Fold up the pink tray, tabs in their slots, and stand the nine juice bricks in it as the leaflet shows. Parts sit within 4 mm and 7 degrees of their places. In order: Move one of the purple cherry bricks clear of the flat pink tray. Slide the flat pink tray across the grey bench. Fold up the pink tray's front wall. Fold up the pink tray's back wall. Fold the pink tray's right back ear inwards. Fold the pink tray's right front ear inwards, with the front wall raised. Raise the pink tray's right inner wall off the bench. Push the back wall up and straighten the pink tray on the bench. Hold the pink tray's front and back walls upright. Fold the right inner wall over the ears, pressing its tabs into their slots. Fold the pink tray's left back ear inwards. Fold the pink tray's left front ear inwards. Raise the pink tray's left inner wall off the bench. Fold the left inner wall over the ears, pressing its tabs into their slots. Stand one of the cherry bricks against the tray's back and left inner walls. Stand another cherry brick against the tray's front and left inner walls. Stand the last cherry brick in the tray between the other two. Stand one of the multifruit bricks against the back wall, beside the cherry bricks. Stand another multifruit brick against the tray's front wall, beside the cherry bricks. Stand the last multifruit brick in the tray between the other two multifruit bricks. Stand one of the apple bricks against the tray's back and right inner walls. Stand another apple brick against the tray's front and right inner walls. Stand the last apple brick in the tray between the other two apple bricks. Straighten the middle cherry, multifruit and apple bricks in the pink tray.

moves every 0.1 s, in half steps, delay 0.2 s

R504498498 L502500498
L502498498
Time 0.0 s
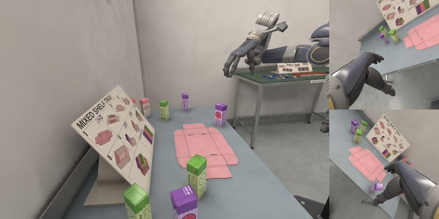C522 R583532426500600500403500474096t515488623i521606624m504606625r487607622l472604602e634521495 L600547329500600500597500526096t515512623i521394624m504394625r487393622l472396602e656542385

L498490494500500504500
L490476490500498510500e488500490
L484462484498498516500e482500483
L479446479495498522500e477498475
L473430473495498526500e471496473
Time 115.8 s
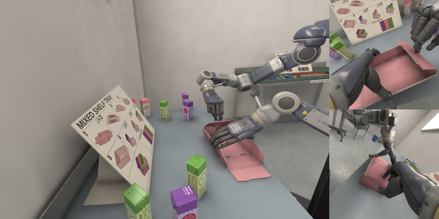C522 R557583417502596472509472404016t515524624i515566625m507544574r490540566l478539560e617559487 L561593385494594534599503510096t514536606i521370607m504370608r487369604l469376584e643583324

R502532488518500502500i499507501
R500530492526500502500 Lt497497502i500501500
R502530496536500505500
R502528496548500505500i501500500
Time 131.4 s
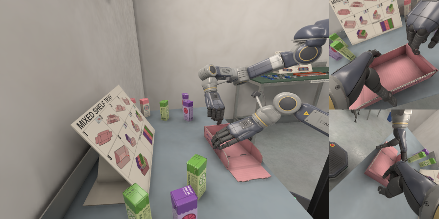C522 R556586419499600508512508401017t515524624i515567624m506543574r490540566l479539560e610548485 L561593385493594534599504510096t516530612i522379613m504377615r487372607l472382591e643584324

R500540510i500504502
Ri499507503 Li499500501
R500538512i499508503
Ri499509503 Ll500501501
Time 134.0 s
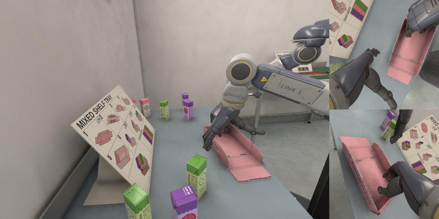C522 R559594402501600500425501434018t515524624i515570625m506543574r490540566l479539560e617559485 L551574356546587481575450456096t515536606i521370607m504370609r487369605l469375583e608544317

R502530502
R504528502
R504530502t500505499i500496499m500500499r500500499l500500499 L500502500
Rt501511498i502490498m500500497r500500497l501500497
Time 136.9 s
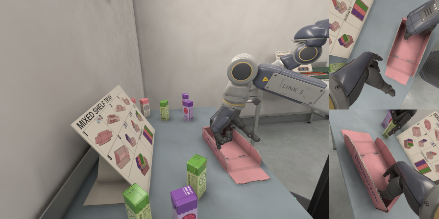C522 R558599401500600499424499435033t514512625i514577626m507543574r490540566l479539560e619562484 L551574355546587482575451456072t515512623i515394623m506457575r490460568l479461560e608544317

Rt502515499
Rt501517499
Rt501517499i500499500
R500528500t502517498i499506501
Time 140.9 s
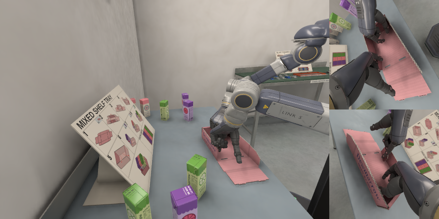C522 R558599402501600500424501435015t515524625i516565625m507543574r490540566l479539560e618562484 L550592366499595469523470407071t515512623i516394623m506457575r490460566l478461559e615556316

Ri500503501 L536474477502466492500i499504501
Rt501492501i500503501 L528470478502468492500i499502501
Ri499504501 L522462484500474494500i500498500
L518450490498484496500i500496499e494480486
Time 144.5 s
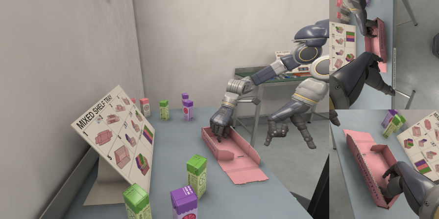C522 R558599402500600499424499435018t515523624i515570626m507543574r490540566l479539560e619562484 L592578356499590456567468433070t515512623i515398625m506457575r490460566l478461559e633557295

hold
hold
hold
Rt502492501
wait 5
Rt502493501
Rt503493501
L500502500
L496514498
L492530496500502500500
Ri500505500 L492550496
Rt503494502 L496562498
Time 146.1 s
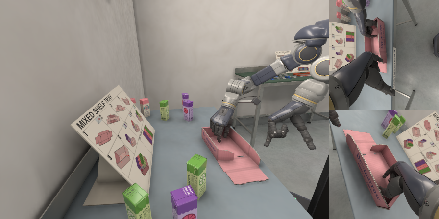C522 R558599402499600499424499434018t515523624i515570626m507543574r490540566l479539560e619563484 L591579355499590456567468433070t515512623i515398625m506457575r490460566l478461559e634557295

Ri499505500 L494556496
L486540494
L470520492
L456506489502500500500
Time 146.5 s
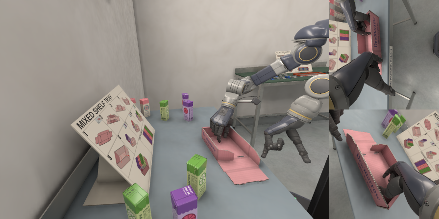C522 R558599402500600500424500435018t515524624i515571625m507543574r490540566l479539560e619562484 L590591354499590456566468433070t515512623i515398625m506457575r490460566l478461559e640563295

Rt502493501i499502501 L452500495504502498500e480486500
L452498505506502498500e476486504
Ri500501501 L454500517512502496500i500495498e476494512
L458502527516504494500i499494498
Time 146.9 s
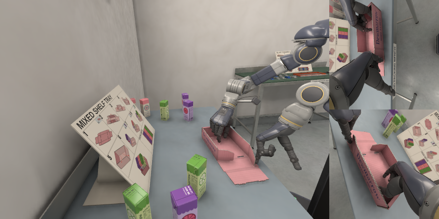C522 R558599402500600500424500435018t515524624i515572625m507543574r490540566l479539560e618562484 L581594353500591458566468432069t515512623i516399625m506457575r490460566l478461559e639562295

L469500536516504494500i499492497
L483498540514504496500
L497500544512502494500i500495498
L507500544510500490500
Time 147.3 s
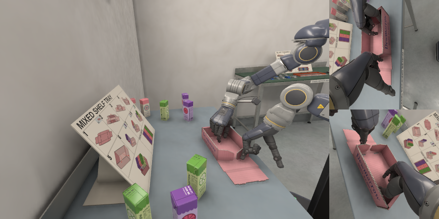C522 R558599402500600499424499435019t515523624i515570626m507543574r490540566l479539560e619562484 L573594358503594467563473427071t515512623i515395624m506457575r490460566l478461559e633561299

Ri500502500 L515500538506500492500
Rt502495501 L520500530502500494500i501497499
L514496520500500496500i501498499
Ri500501500 L506492510500502496500
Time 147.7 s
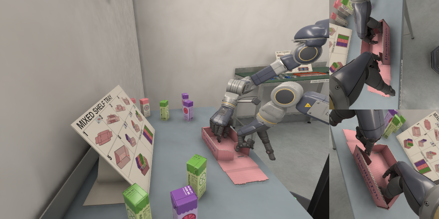C522 R558599402499600499424499435019t515523624i515570626m507543574r490540566l479539560e619562484 L574594367508596474561475425072t515512623i514393623m506457575r490460566l478461559e630562303

L492484490500500500500i501500500
Ri499500500 L480476472498500506500i501501501
L481472464496500508500e502480478
Rt501495501 L487470464496500510500i500503501e504480478
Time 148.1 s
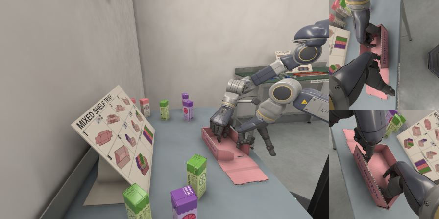C522 R558599402500600500424500435019t515524624i515571625m507543574r490540566l479539560e619562484 L575592369510596474560474424073t515512623i515391622m506457575r490460566l478461559e628561304

Ri500499501 L492462476496500508500e498480484
L496456488
L498462496
Rt502496501 L500474500498500500500
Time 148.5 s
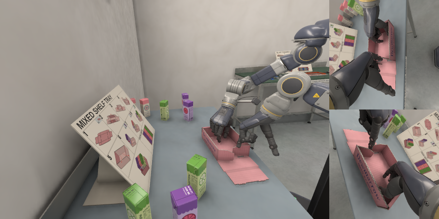C522 R558599402500600500424500435019t515524624i514571625m507543574r490540566l479539560e619562484 L572586362504596472562476425072t515512623i516394623m506457575r490460566l478461559e628557300

L500488500
hold
Rt502497501
Ri500499500
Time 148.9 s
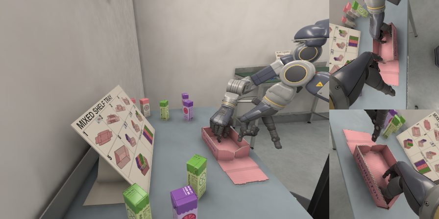C522 R558599402499600499424499435019t515523624i515570626m507543574r490540566l479539560e619563484 L572578361503596471562475425072t515512623i516394623m506457575r490460566l478461559e626554299

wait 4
Rt501498501i500499499
hold
hold
hold
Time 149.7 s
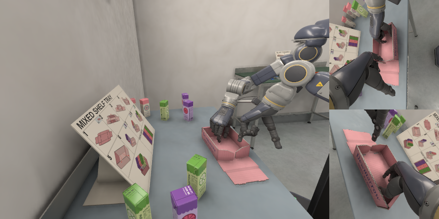C522 R558599402499600499424499435019t515523624i515570626m507543574r490540566l479539560e619562484 L572578361503596471562475425072t515512623i516394623m506457575r490460566l478461559e626554299

Ri501498500
hold
hold
hold
Rt501497501
Ri500497500
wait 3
Ri500497501
hold
hold
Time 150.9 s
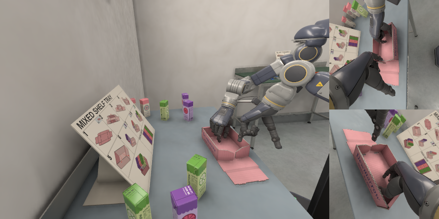C522 R558599402500600500424500435018t515524624i515570625m507543574r490540566l479539560e619562484 L572578361503596471562475425072t515512623i516394623m506457575r490460566l478461559e626554299

hold
Ri500499500
hold
Ri501499499
Rt501499500
Ri501499499
hold
Ri500499500 Lt500495501i499504501
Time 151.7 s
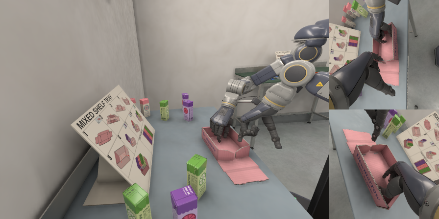C522 R558599402500600499424499435018t515524624i515570625m507543574r490540566l479539560e619562484 L572578361503596471562475425072t515512623i516394623m506457575r490460566l478461559e626554299

Rt500499501 L492506488510510500500t500486502i499517501
L478514468522524500500t500485500i500518497
Ri500498500 L469522452532536500500t500487496i500515492
L463528443540542501500t500490490i501513483
L463534443540542503500t501489483i500506490
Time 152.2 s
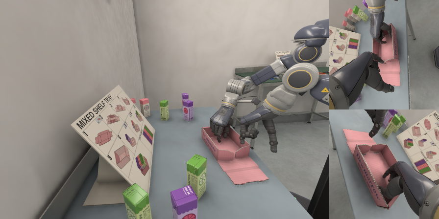C522 R558599402500600499424499435018t515524624i515570625m507543574r490540566l479539560e619562484 L570579359502597476557479421056t515503625i515406625m506457575r490460566l478461559e630556297

L465540449534538503500t500492488i500503493
L476546468522526502500t500495492i500501497
L490548490510512502500t499498500i500503499m500500499r500500499
L498540500t500501500i500500499
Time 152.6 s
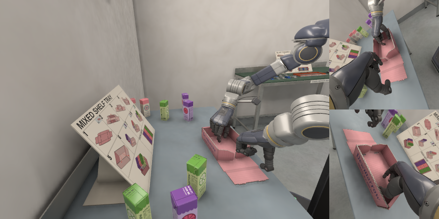C522 R558599402500600500424500435018t515524624i515570625m507543574r490540566l479539560e619562484 L561587347498600507527508404032t516486609i515421610m506457575r490460566l478461559e636562297

Rt500499501 L500526500t500499499i500500499
L500514500i500500499e504500498
Lm500500501
hold
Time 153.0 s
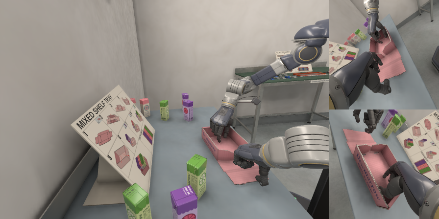C522 R558599402500600500424500435018t515524624i515570625m507543574r490540566l479539560e619562484 L560595346498599512522513403030t516485608i516423608m506457574r490460566l478461559e636565300

hold
Ri500497500 L500518504
L498536506
L498536506
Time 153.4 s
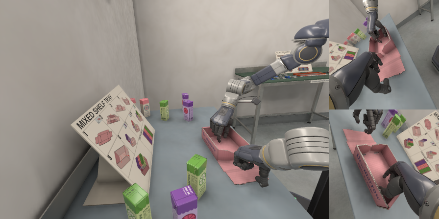C522 R558599402500600500424500435018t515524624i515570625m507543574r490540566l479539560e619562484 L560596345497599512522512403028t516483607i516423607m506457575r490460566l478461559e637564299

L500526506
L500514508
Rt501499501 L498504512
Ri501497500 L498504518t500501500
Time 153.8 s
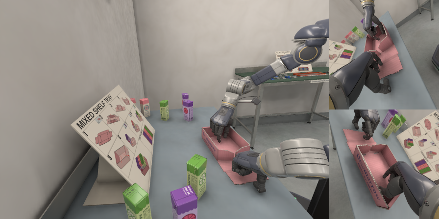C522 R558599402500600500424500435018t515524624i515570625m507543574r490540566l479539560e619562484 L560603346498599512522512403028t516483607i516423607m506457575r490460566l478461559e637567301

L498502518502500500500
L498496512514500504500t501501500
Ri501497500 L500488504528500506500
L502484502534500507500
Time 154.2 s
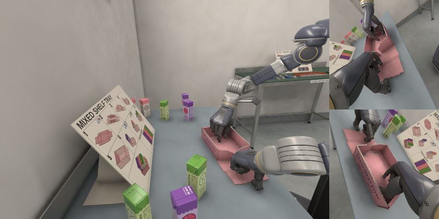C522 R558599402500600500424500435018t515524625i515570626m507543574r490540566l479539560e619562484 L560603349497599512522512403029t515484607i516423607m506457575r490460566l478461559e637567302

L502482502534500509500t501499499e518516506
L502482504534500509500t501498499e514514506
Ri501498500 L500482506532500506500
L500484510520500502500t500497499
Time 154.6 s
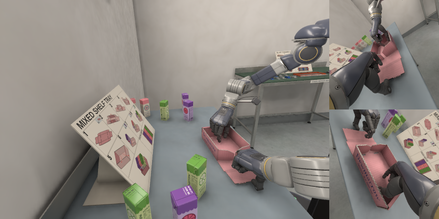C522 R558599402500600500424500435018t515524625i515569626m507543574r490540566l479539560e619562484 L559600349492594534521535409030t516485607i516423607m506457575r490460566l478461559e641571304

L500484516
L500478522504502500500
L500476528504502502500t500497499
Ri500499500 L497476534504502502500t500497499
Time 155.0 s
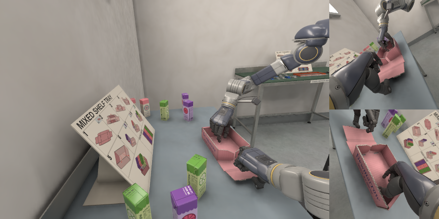C522 R558599402500600500424500435018t515523625i515569626m507543574r490540566l479539560e619562484 L559596349489588547521548415030t516485607i516423607m506457575r490460566l478461559e642572305

L497478538506502500500
L495482542506502500500t501498499
Rt501499500 L495488542506504500500t501499500
L498498532t501500500
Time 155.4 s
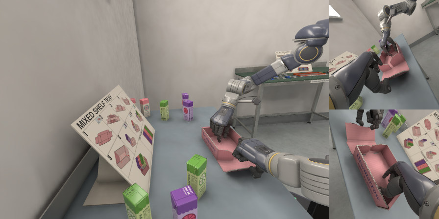C522 R558599402500600500424500435018t515524625i515569626m507543574r490540566l479539560e619562484 L559590354488586549519551416027t516482606i516423607m506457575r490460566l478461559e641572305

L498508522498502500500t501501500
Ri501499500 L500516518496502500500t500502501
L500518520494502498500t500504501
L498514524488502496500
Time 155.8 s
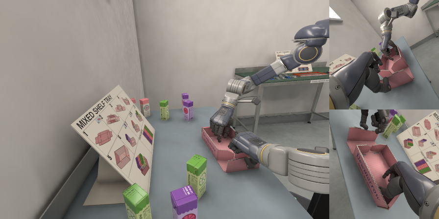C522 R558599402500600499424499435018t515524624i515569626m507543574r490540566l479539560e619562484 L558588360489585551518552417025t516480606i516423607m506457575r490460566l478461559e639572307

L496498528482502496500t500503501e482482492
L496486532482502496500
L495480534488500498500
L498482532494500500500
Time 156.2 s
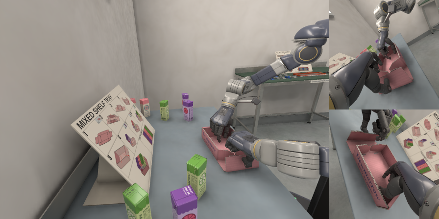C522 R558599402499600499424499435018t515524624i516569625m507543574r490540566l479539560e619562484 L558591364491589544518545413028t517483607i516423607m506457575r490460566l478461559e637570306

L498486528498500500500
Ri500499500 L498492516t500499499
L498498498t500499499
Rt500500501 L502500476
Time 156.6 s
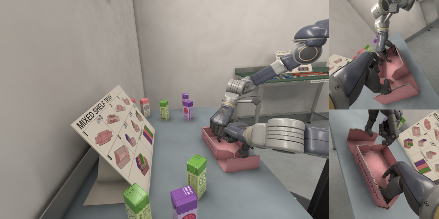C522 R558599402499600499424499435018t515524624i516570625m507543574r490540566l479539560e619562484 L557587371493593537518537409030t516485607i516423607m506457575r490460566l478461559e633568307

L505500458t500499500
Ri499500500 L505488462
L504470472
Rt500499500 L502448476498500500500e492472476
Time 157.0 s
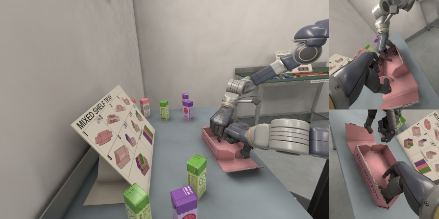C522 R558599402500600499424499435018t515524624i515570625m507543574r490540566l479539560e619562484 L558586366492593537518538409029t516484607i516423607m506457575r490460566l478461559e634568306

L502434472494502498500
Ri500499500 L505442456484506496500
L507458444476508496500
L507474448476506496500
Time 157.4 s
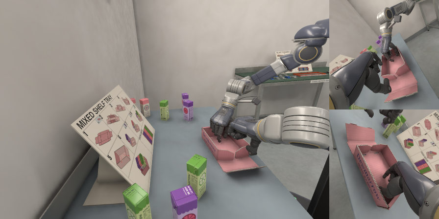C522 R558599402500600500424499435018t514524624i515570625m507543574r490540566l479539560e619562484 L559576360493593535517536408028t516483607i516423607m506457575r490460566l478461559e633563301

L507484460482506498500
L504490472488504498500
Rt501500501i501499500 L502494482490502498500
L500498492
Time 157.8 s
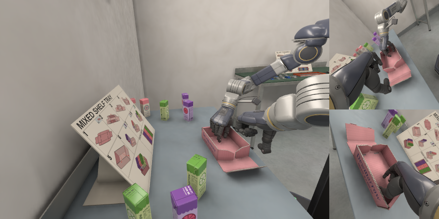C522 R558599402500600499424499435018t514524624i515570625m507543574r490540566l479539560e619562484 L560569348497598520513520403028t516483607i516423607m506457575r490460566l478461559e630554296

hold
hold
L500530504504496500500
L500562506508492502500e526538504
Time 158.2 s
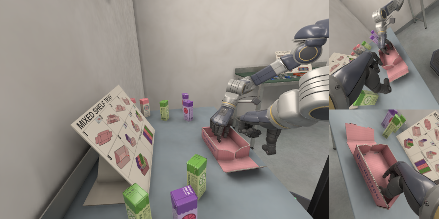C522 R558599402500600500424500435018t515524624i515570625m507543574r490540566l479539560e619562484 L561568345498599515513516402028t516483607i516423607m506457575r490460566l478461559e629551295

L500582506510490502500
Rt501499501 L498590508510488502500
L498584506508490500500
L500570506
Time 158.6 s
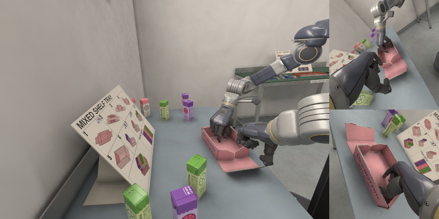C522 R558599402500600500424500435018t515524624i515570625m507543574r490540566l479539560e619562484 L561580346496598520517521404028t516483607i516423607m506457575r490460566l478461559e634559296

L500552510498498500500
L498534518492500500500e500504506
L496514532486500498500e486492502
L493500540484500498500e478488504
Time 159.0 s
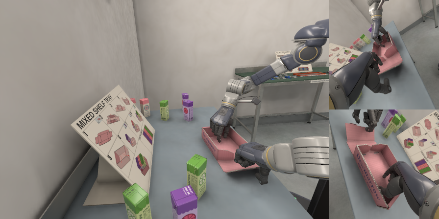C522 R558599402500600500424500435018t515524624i515570625m507543574r490540566l479539560e619562484 L561595348495597523522524405028t516483607i516423607m506457575r490460566l478461559e639567301

L496496528490500498500e484490502
hold
hold
hold
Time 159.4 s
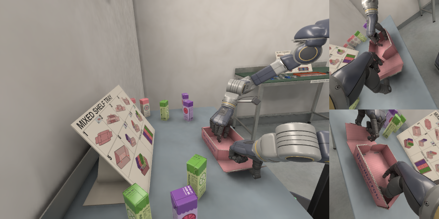C522 R558599402500600500424500435018t515524624i515570625m507543574r490540566l479539560e619562484 L560597354497599514522514403028t516483607i516423607m506457575r490460566l478461559e635565301

Lt500494499i500505500
Rt501498501i500498501
Li500505500
Lt500502500i501505500
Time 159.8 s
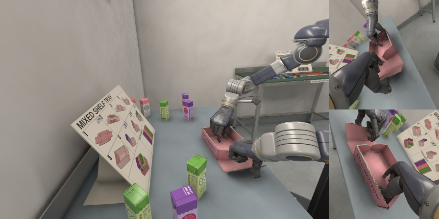C522 R558599402500600500424500435018t515524624i515570625m507543574r490540566l479539560e619562484 L560597354497599514522514404027t516482607i516424607m506457575r490460566l478461559e635565301

Li501505500
Ri500499500 Li501505500
Rt501499500 Li500504500
Lt500501500i500504500
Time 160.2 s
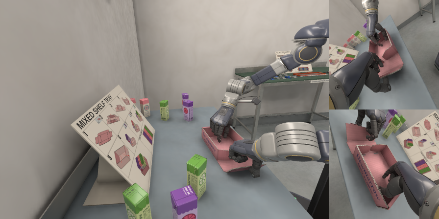C522 R558599402499600499424499435018t515524625i515569626m507543574r490540566l479539560e619562484 L560597354497599514522514404021t516480606i517431607m506457575r490460566l478461559e635565301

Ri500500499 Li500504500
Li501505500
Li501505500
Li501505500
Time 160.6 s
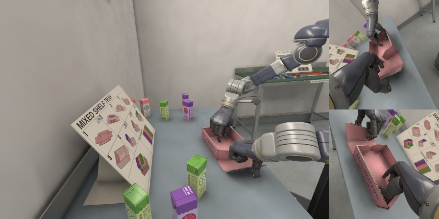C522 R558599402499600499424499435018t515523624i515569626m507543574r490540566l479539560e619562484 L560597354497599514522514404020t516482606i518436607m506457575r490460566l478461559e635565301

Li500505500
Li500505500
Li500505500
Li501505500
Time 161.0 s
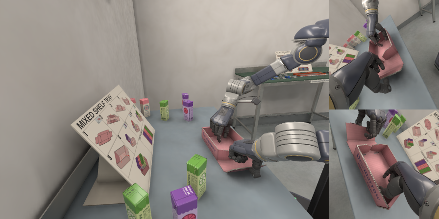C522 R558599402500600500424500435018t515524624i515570625m507543574r490540566l479539560e619562484 L560597354497599514522514404018t516482606i519441608m506457575r490460566l478461559e635565301

Li501503500
Lt500496499i500502498m500500499
Ri500499501 Lt500497500i500502500m500499500
Lt501496500
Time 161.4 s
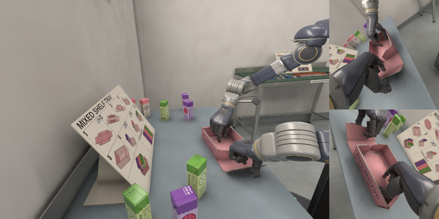C522 R558599402500600500424500435018t515524624i515570625m507543574r490540566l479539560e619562484 L560597354497599514522514404015t516482606i519447608m506457575r490460566l478461559e635565301

Lt500499500i500502499m500500499
Lt500495499i501505496m500500497r500500497l501499498
Lt500491497i502509493
Li502507496m500500497r500500497l501499497
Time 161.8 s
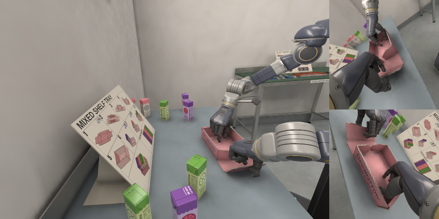C522 R558599402499600499424499435018t515524624i515569626m507543574r490540566l479539560e619562484 L560597354497599514522514404010t517478606i519449608m506456574r490460566l478461559e635565301

Lt501489497i501509496m500500497r500500497
Rt501500501 Lt501491498i501508497m500500497l500500498
Lt502491497m500500497r500500497l500500498
Li502509495m500500497l500500498
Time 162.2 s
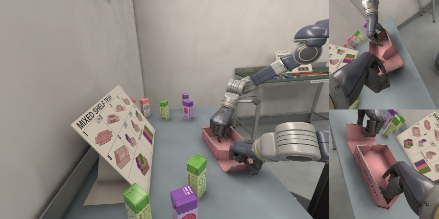C522 R558599402499600499424499435018t515524624i515569626m507543574r490540566l479539560e619563484 L560597354497599514522514404000t517471605i520454604m506456570r490460562l479460556e635565301

Lt501493495i502510493m500500497r500499497l500499498
Lm500500497l500499498
Ri500499500
Ri500499499 Lm500499498r500499498l500499498
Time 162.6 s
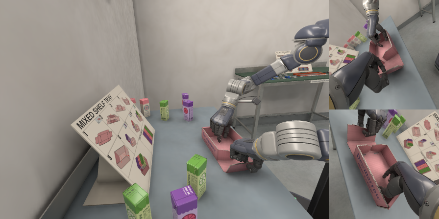C522 R558599402499600499424499435017t515524624i515570626m507543574r490540566l479539560e619562484 L560596354497599514522515404000t517467607i520453606m506456566r490460559l479460554e635565301

Rt501498501
hold
L498502500496500500500r499499499
L498494502492500498500
